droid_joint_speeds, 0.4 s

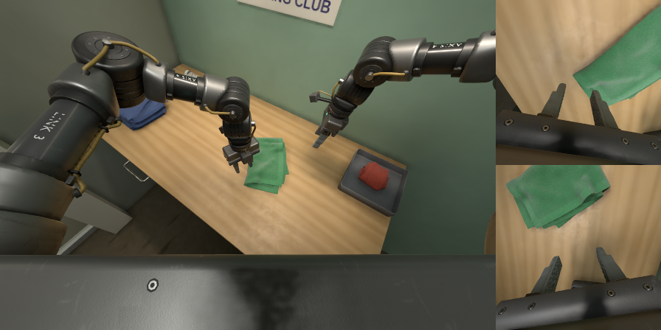R joints 104 34 -122 94 -57 15 -99, 559 -257 1032, 0 17 -99, 94 -34 -6, 60. L joints 93 3 -112 94 -65 3 29, 473 14 974, -3 -6 -100, 47 -88 4, 43. Torso joints 851. Base. Head 0 57. Camera 120 -1 1534, 54 0 -84, 0 -100 0

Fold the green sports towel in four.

[0.01, 0.00, 0.00, 0.00, -0.01, 0.00, 0.00, 0.46, -0.02, -0.36, -0.17, -0.18, 0.07, -0.01, -0.39, 0.64, -0.004, 0.000, 0.000, 0.000, 0.00, 0.00]
